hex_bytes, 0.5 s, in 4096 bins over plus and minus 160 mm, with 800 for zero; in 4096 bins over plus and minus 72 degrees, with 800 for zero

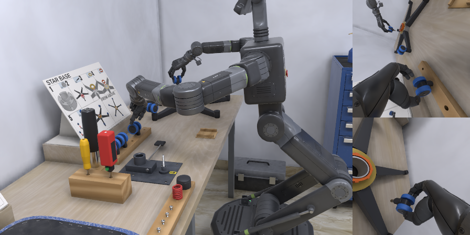R -15 434 2085, -16 86 48, -95 0 -32, 41, tips 15 18 124, 24 74 125, 6 74 125, -10 43 56, -22 41 51. L -208 485 1434, -43 89 14, -31 0 -95, 55, tips 15 -12 124, 24 -82 125, 6 -82 125, -10 -40 66, -21 -39 60. Base. Camera 591, -1 32 95, 100 4 0

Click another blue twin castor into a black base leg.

800800800800800800BB480080080080080080080080080080080080080080080087E7F09038008008006CF800800800800800800800800800800800800800800800800800800
